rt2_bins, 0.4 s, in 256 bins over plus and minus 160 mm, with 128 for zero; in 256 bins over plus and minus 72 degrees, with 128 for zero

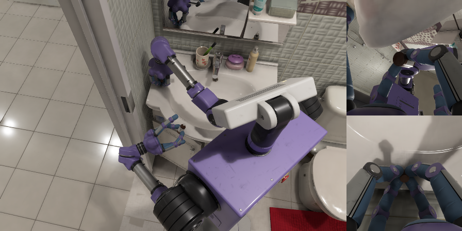R 676 -162 894, 7 -1 -100, 10 99 0, 11, tips 0 -16 179, 16 0 178, 0 15 179, -15 -1 178. L 387 -37 903, -26 -96 10, 96 -27 -12, 20, tips 0 19 179, 115 0 177, 0 -20 178, -115 0 177. Camera -78 351 2085, 40 -31 -86, -64 -77 -3

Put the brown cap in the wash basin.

0 128 128 126 128 128 128 255 128 128 128 128 128 128 128 128 128 128 128 128 128 128 128 128 128 128 249 128 128 128 128 128 128 128 128 128 128 128 128
